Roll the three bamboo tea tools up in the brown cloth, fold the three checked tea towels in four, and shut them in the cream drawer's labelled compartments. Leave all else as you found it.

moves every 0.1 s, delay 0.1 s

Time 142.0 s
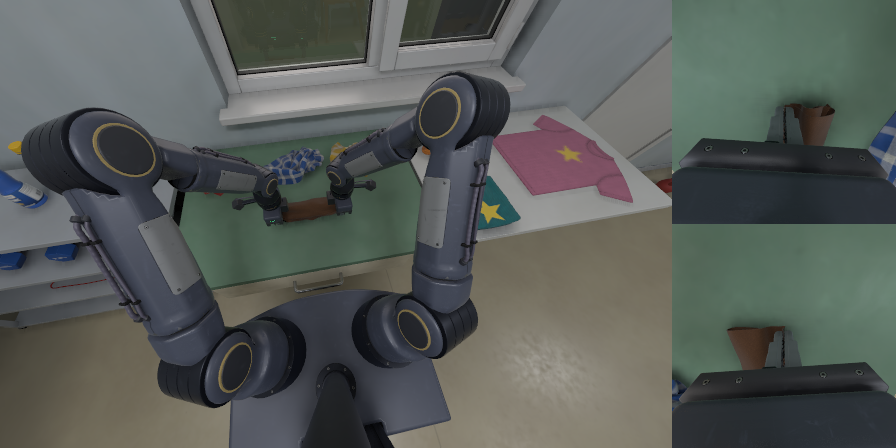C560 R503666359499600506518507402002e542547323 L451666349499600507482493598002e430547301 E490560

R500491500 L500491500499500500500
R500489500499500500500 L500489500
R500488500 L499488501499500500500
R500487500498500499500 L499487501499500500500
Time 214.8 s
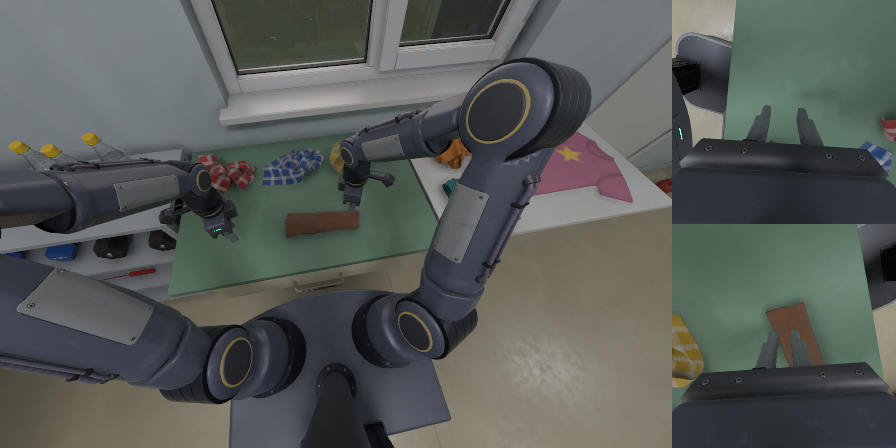C560 R513648353500600500482500402023e550537309 L427643326500600500461500592036e418533267 E490560

R502504489500493500500 L526508506500507500496
R502505489500492501500 L528508506501508500500
R502505488500492501504 L530509506501508500500
R502505488500492500500 L531510506500507500500
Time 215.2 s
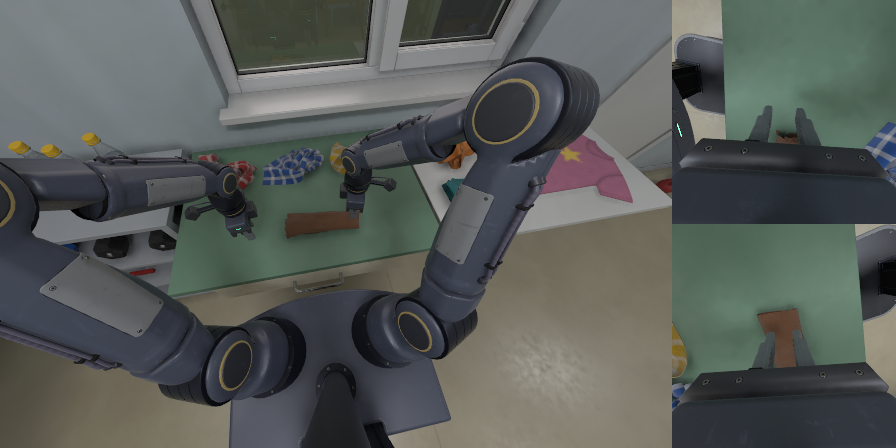C560 R513651349500600500492500400028e551537308 L438647329500600500471500596032e421534274 E490560

R502506488500492500500 L531510507500508500500
R501506489500493500500 L528510506500507500500
R502506490500493500500 L526510505500506500500
R501507491500494500500 L524510505500506499500
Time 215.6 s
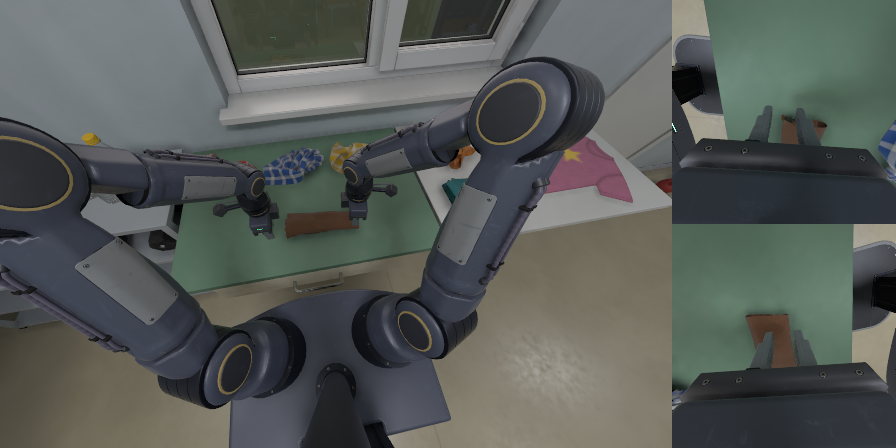C560 R514653344500600500504500400028e552537308 L451652332499600499482501598032e426536283 E490560

R501507492500495500500 L521510504500505499500
R501507494500496500500 L516510503501503500500
R500507496 L512509502501502500500
R500508497500499500500 L508510501
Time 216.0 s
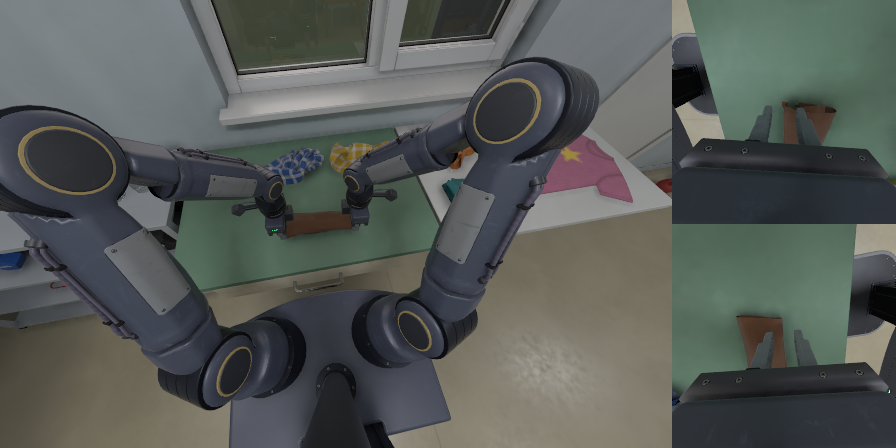C560 R514657342500600500511500401028e552537309 L459656334500600500488500599032e431538290 E490560

R500509499 L505511500
R501511500 L504512500
R501513499 L503512499
R500512499 L503511500
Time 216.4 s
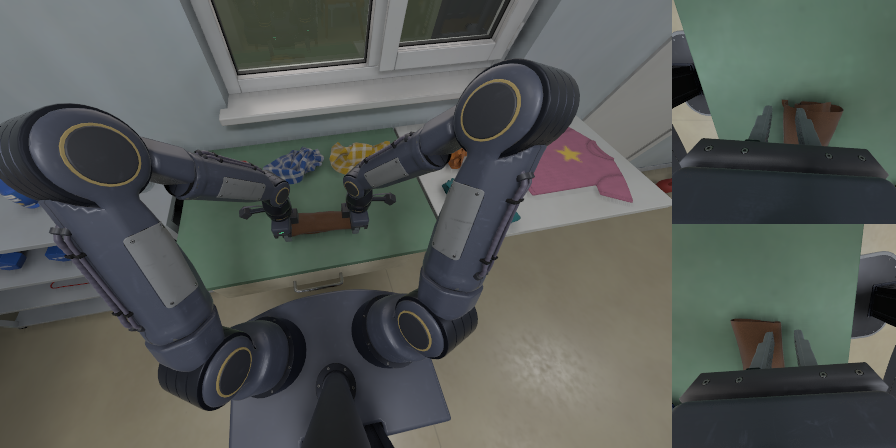C560 R514661341500600500512500401028e550539311 L461662334500600500489500599032e433541294 E490560

R499510499 L502510499
R500508499 L502508500
R500505500 L501505500500500500493
R500502501 L501502501
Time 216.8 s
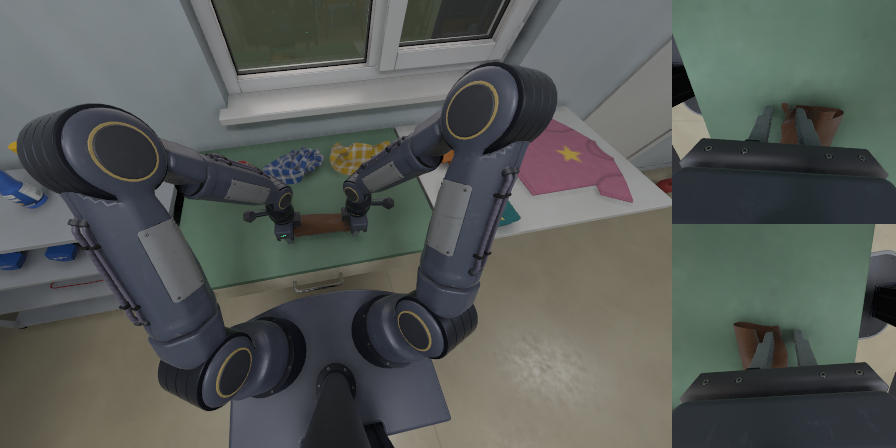C560 R514666341500600500512500401028e547541315 L462666335500600500489500599032e435543298 E490560

R500501501500500500493 L500500501
R500501502 L500500502
R500501503 L500500502500500500493
R500501503 L500500502
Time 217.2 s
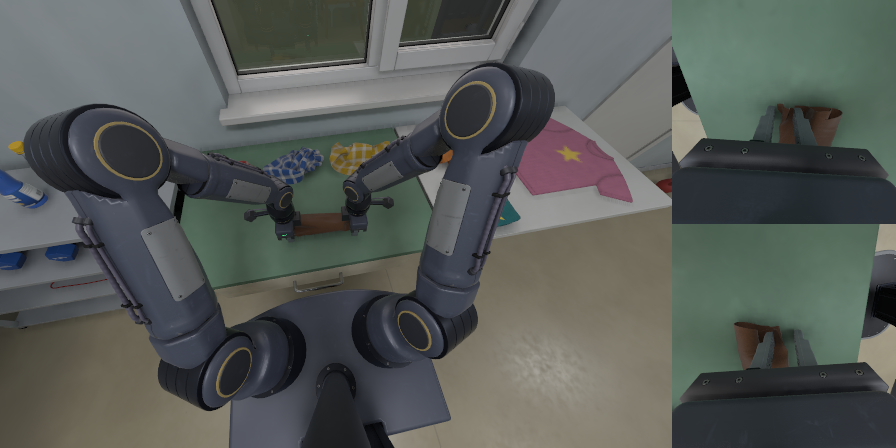C560 R514666342500600500512500401022e547541315 L462666336500600500489500599019e436544299 E490560

R500501501500500500493 L499500502500500500493
R500501502 L499500502
R500501501500500500495 L500500502500500500496
R500501502 L500500502
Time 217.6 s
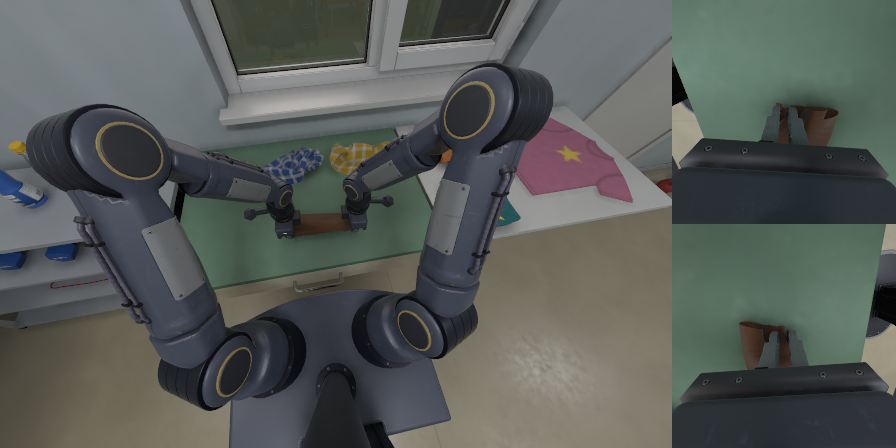C560 R514666344499600501512501401008e547541316 L462666337500600500489500599005e435544299 E490560

R500501501499500499497 L500500502
R500501501
R500501500500500500505
hold
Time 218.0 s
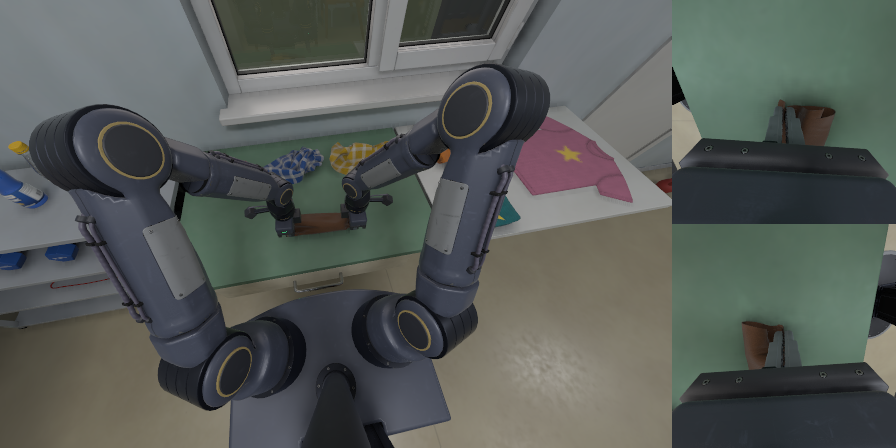C560 R514666345500600500512500401002e547542316 L462666338500600500489500599004e435544300 E490560

R500501499500500500497 L499500499500500500497
hold
R500501500 L500500500
R500501500500500500504 L500500500500500500504
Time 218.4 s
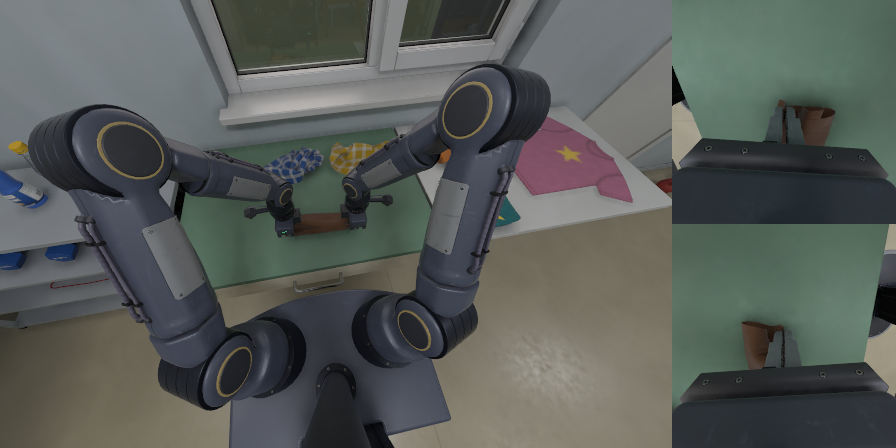C560 R514666345500600500511500401002e547542316 L462666338500600500489500599003e435544300 E490560

L500500499500500500504
hold
hold
hold
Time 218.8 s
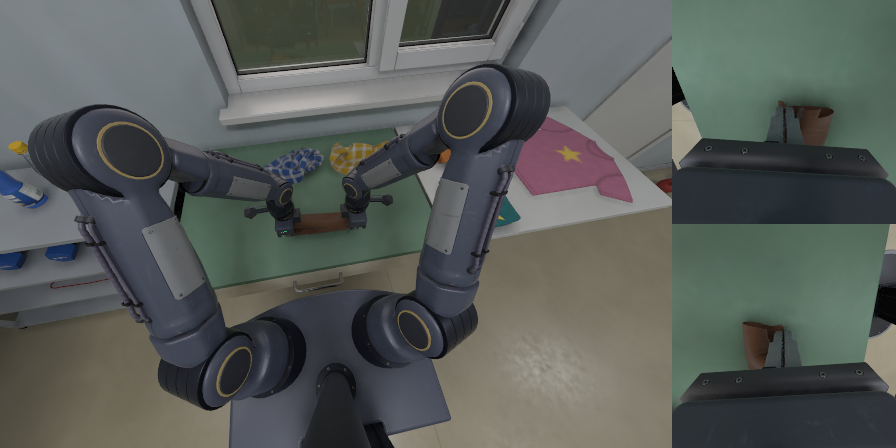C560 R514666345500600500511500401002e547542316 L462666338500600500489500599002e435544300 E490560

hold
hold
hold
hold
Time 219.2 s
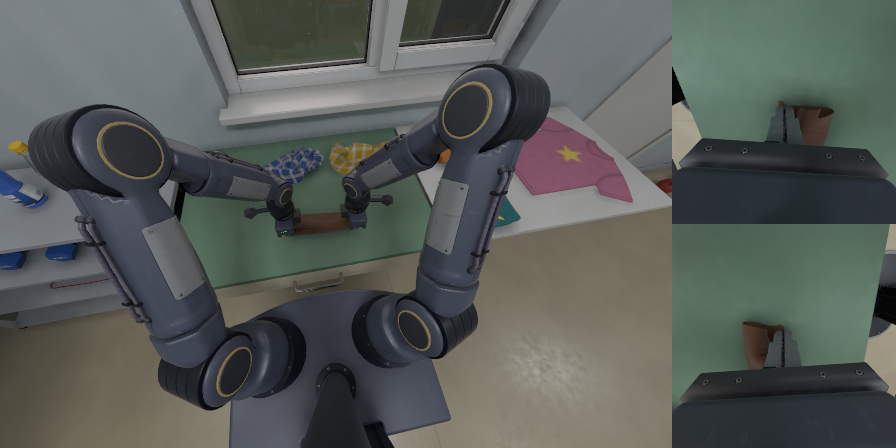C560 R514666345500600500511500401002e547542316 L462666338500600500489500599002e435544300 E490560

hold
hold
R500499499 L500498500
R500496499 L500495500
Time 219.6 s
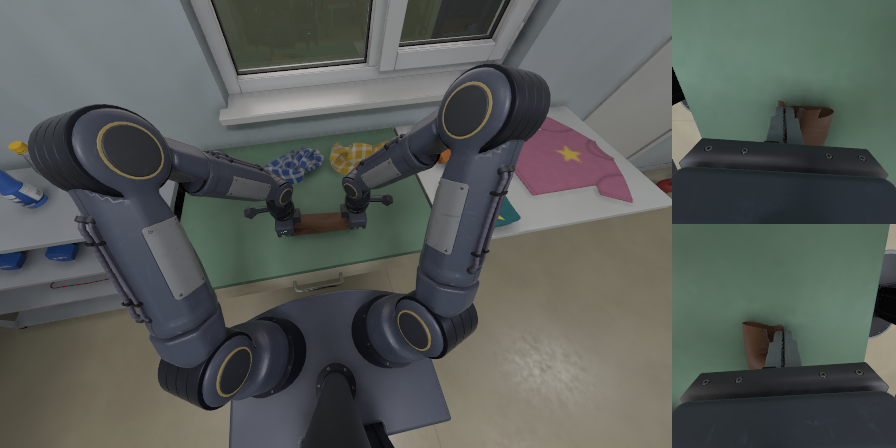C560 R514666345500600500511500401002e547542316 L462666338500600500489500599002e435544300 E490560

R500493500 L500492500
R500490500 L500489500
R500488500 L500488500
R500488500 L500488501
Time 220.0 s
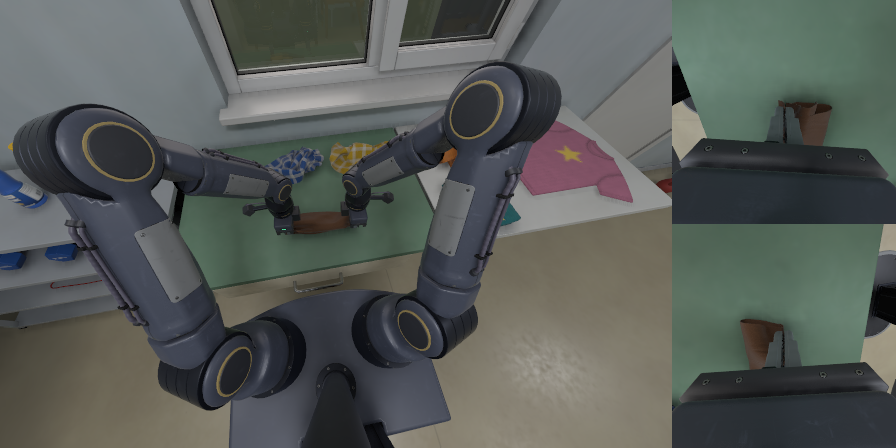C560 R514663345500600500512500401002e548541314 L462662338500600500489500599002e434543298 E490560

R500488500 L500488501
R500488501 L500487501
R500488502 L500487502
R499488503 L499487504
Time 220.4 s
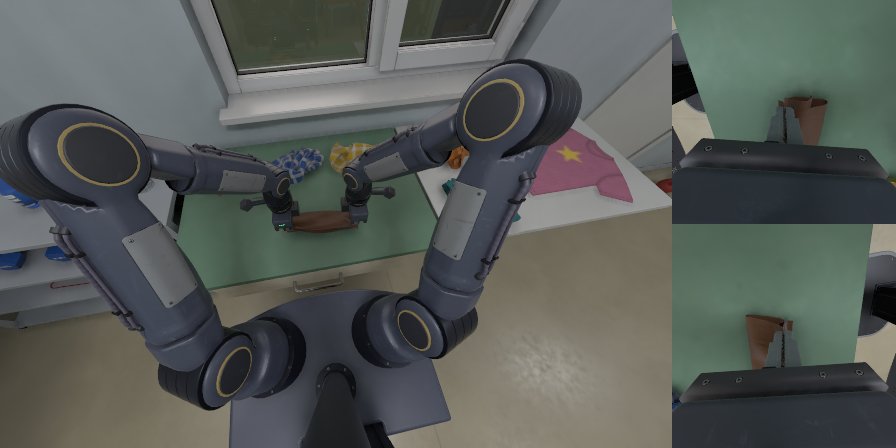C560 R514658345500600500511500401002e550539311 L462657339500600500489500599002e433541295 E490560

R499488505 L499487505
R499487507 L499486507
R500487508 L499486508
R500488508 L499487509
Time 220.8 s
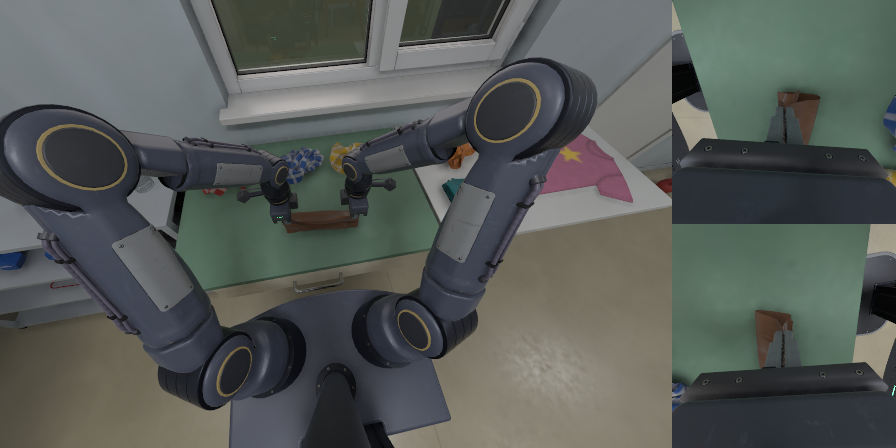C560 R513652348500600500512500401002e552538309 L461651342500600500489500599002e432540292 E490560

R499490507 L499489509
R499491508 L498490509
R499492508 L498491508
R499492509 L499492509
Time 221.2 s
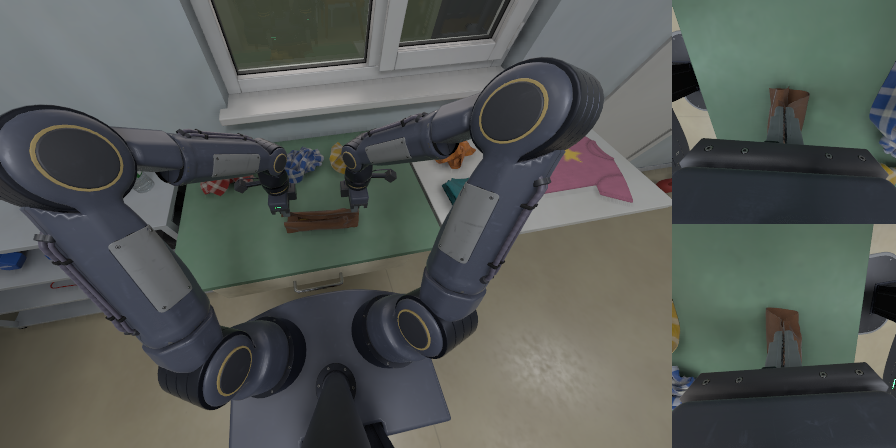C560 R513648352500600500511500401002e553537309 L461647346500600500489500599002e431540292 E490560

R499493508 L499493509
R499494508 L499494509
R500495506 L499495507
R500496504 L499496505
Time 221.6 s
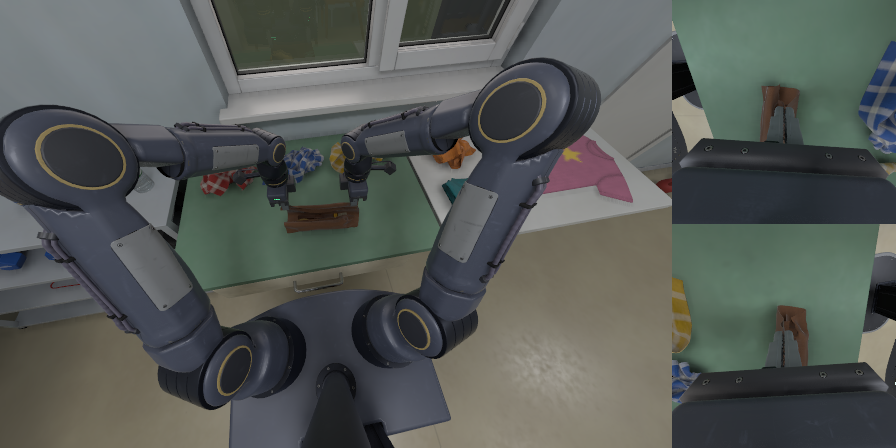C560 R513645356500600500511500401002e553538309 L460644350500600500489500599002e431540293 E490560

R500498502
hold
hold
hold
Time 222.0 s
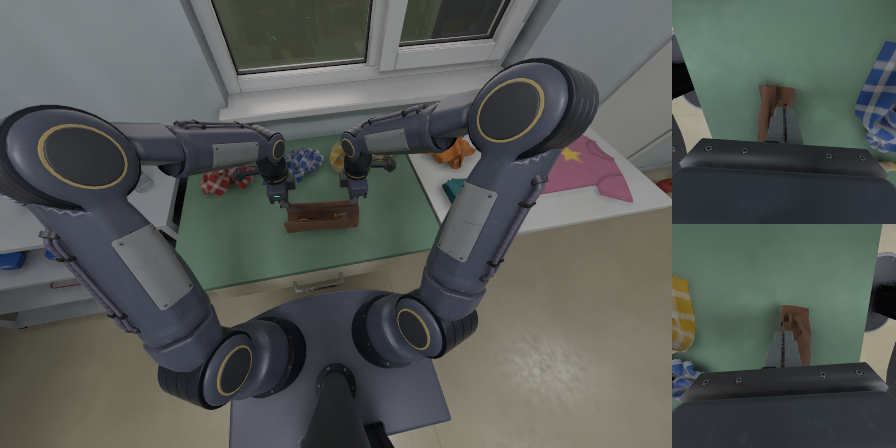C560 R513645357500600500511500401002e553538310 L460643351500600500489500599002e431541293 E490560

hold
hold
R500499498 L500498499
R500498498 L500497498
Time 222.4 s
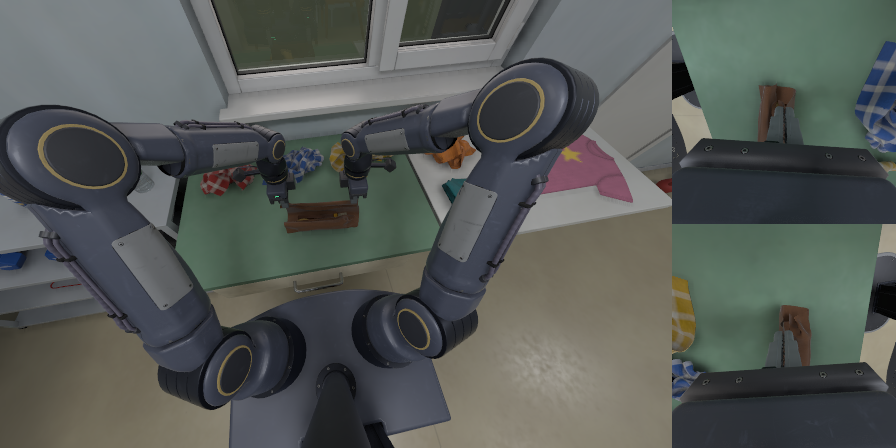C560 R513645357500600500511500401002e553538310 L460643351500600500489500599002e431541293 E490560

R500497498 L500497497
R500496497 L500496497
R500496497 L501495497
R500496497 L501495497
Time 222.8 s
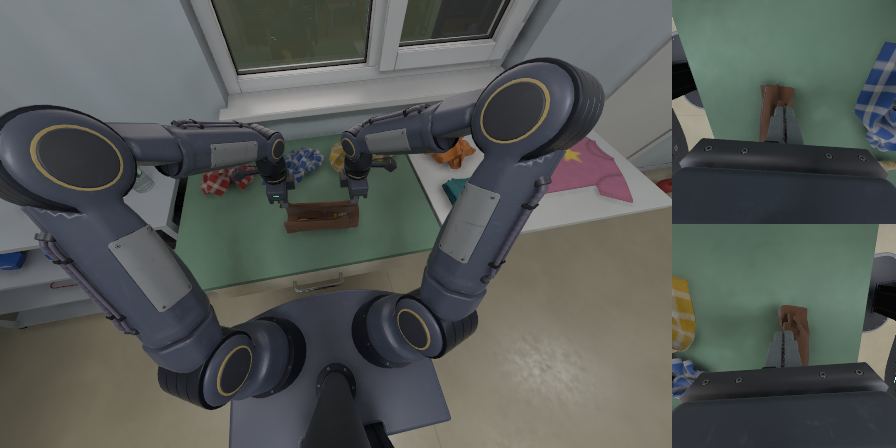C560 R513644356500600500511500401002e554538309 L460642350500600500489500599002e431540292 E490560

R500496497 L500495497
R500495497 L500494497
R501495496 L501494496
R501496496 L501494496
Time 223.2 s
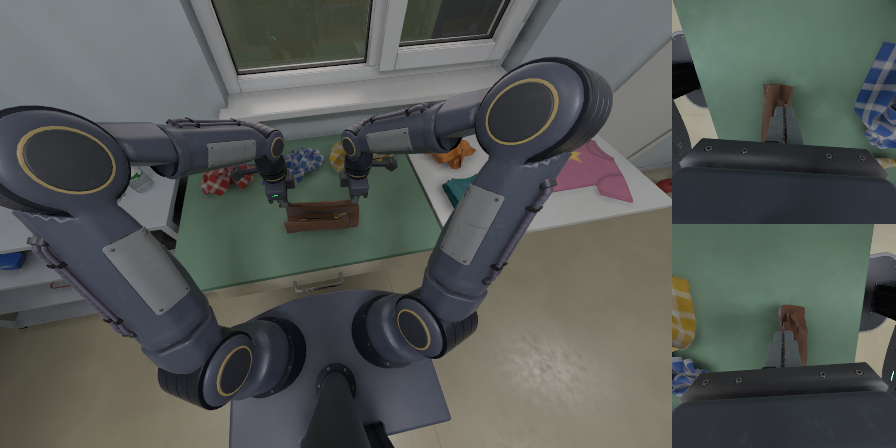C560 R513642355500600500511500401002e554537308 L460640349500600500489500599002e430539291 E490560

R500496497 L500495497
R500496497 L500495497
R500496497 L500495497
R500497497 L501496497
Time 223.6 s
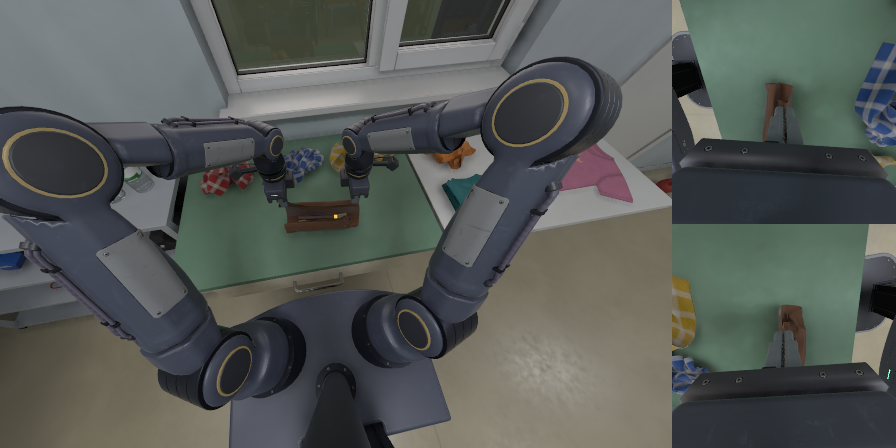C560 R513641354500600500511500401002e555536306 L461638348500600500489500599002e430538289 E490560

R500497498 L501497498
L500498498
L500498499
L500499499
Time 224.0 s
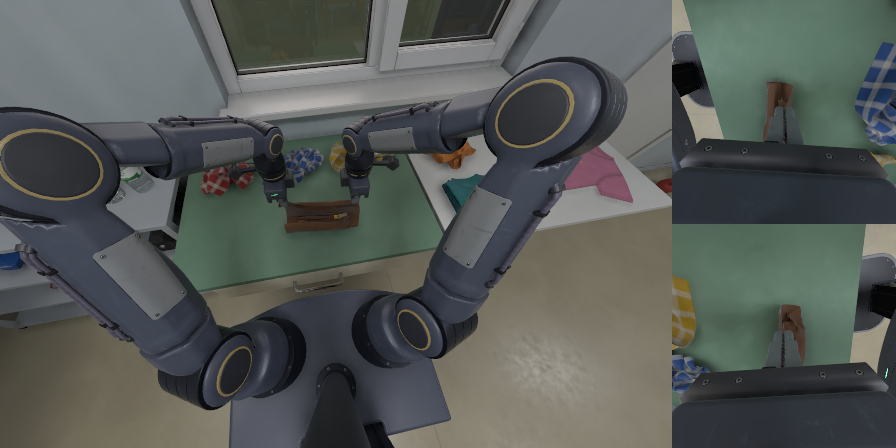C560 R513640354500600500511500401002e555536305 L461637348500600500489500599002e430538288 E490560

hold
hold
hold
R501500496502500500500 L500500496502500500500
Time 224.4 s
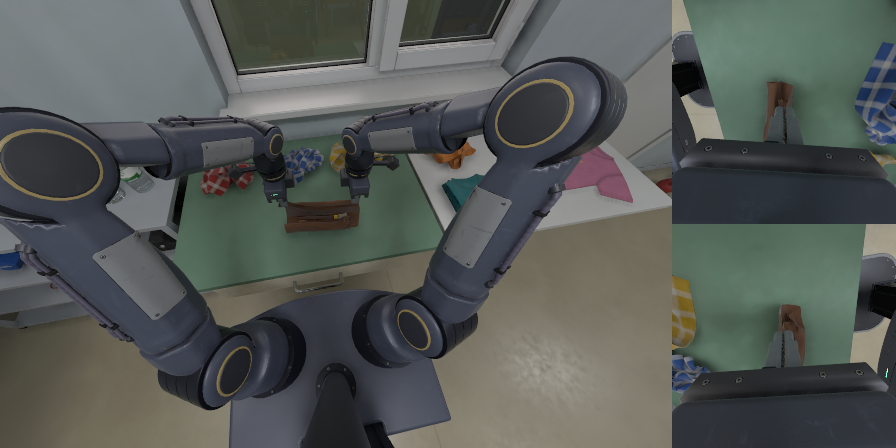C560 R513640354500600500511500401002e555536305 L461637348500600500489500599002e430538288 E490560

R501501493504500501500 L500502492504500500500
R501502490506500501500 L501503489506500501500
R501503489507500500500 L501503487507500501500
R501504489507500501500 L501504486508500501500
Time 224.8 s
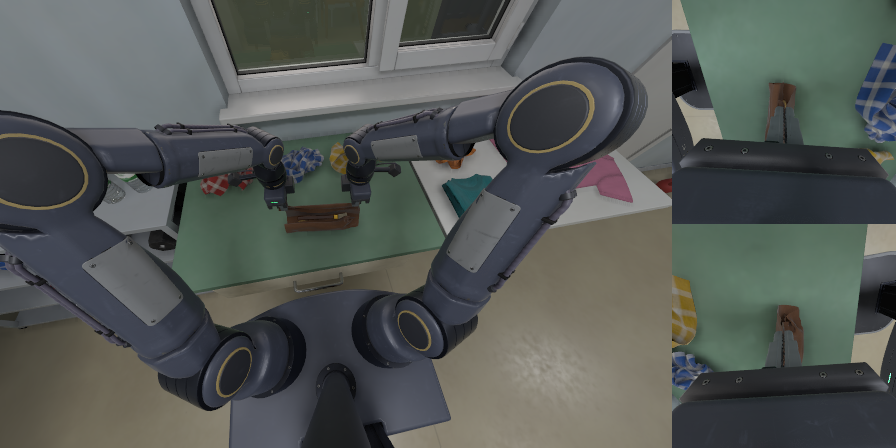C560 R514641351499600507511507401002e556534302 L461638345499600506489494599002e430536285 E490560

R501504488508500501500 L502505485508500501500
R501505488508500501500 L502505485508500501500
R501505488508500501500 L501505486507500501500
R501506489507500500500 L501507488507500500500
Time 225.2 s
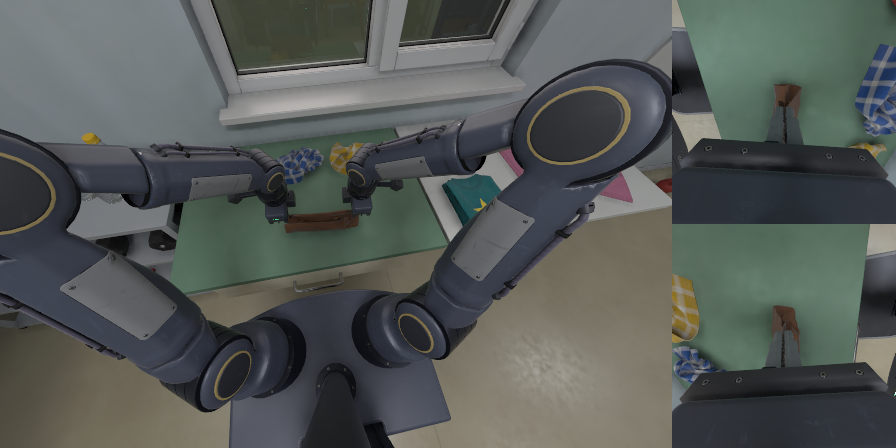C560 R514643346498598518511518402002e557532297 L462640339498598518489482598002e430533278 E490560

R501506490506500500500 L501508489507500500500
R501507490506500501500 L501508488506500501500
R501508490506500501500 L501509488506500501500
R501509491506500500500 L501510489506500501500
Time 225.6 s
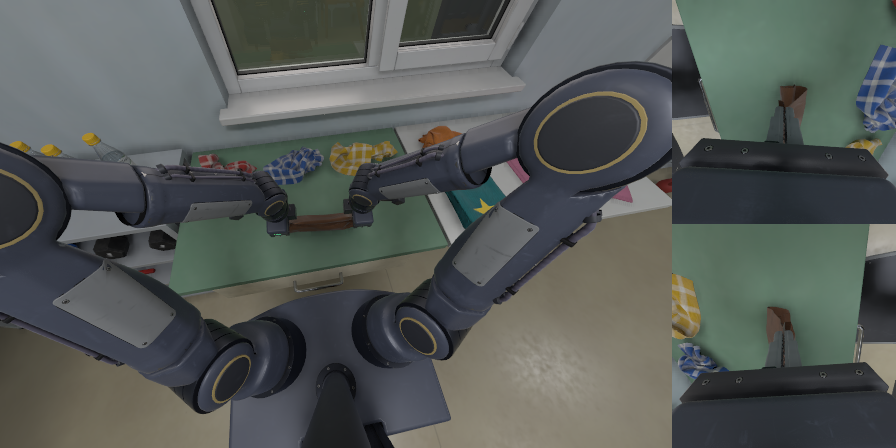C560 R515646342497596528511528405002e557531294 L462644334497596527489472596002e432531274 E490560

R501509491506500500500 L501510490506500501500
R501509492506500501500 L501510492506500501500
R501509493505500501500 L501510493505500500500e521498499
R501509494505500500500 L500511494505500500500e525498500
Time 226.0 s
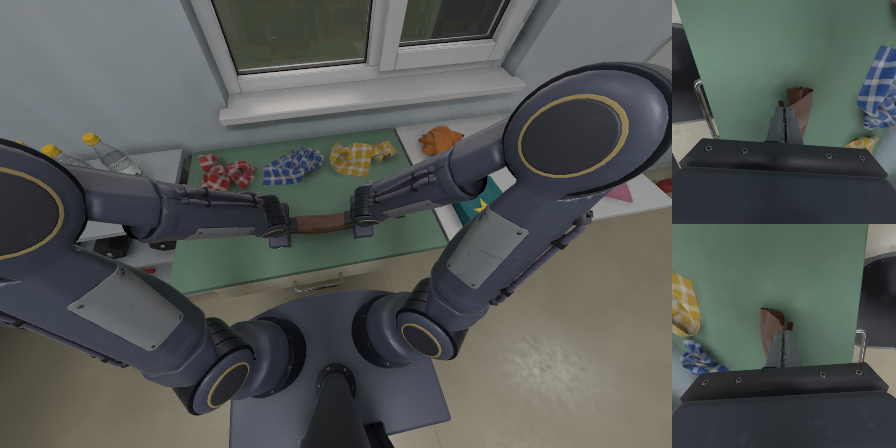C560 R515650339496593536511536407002e552530293 L463649330496593536490464593002e437530273 E490560

R501508495505500500500e478499499 L500510494505500501500e526499501
R501508496505500501500 L500510495505500501500e528500502
R500509496505500501500 L500510495504500501500e529502503
R501510496504501500500e484504509 L500510495504499501500e521504507
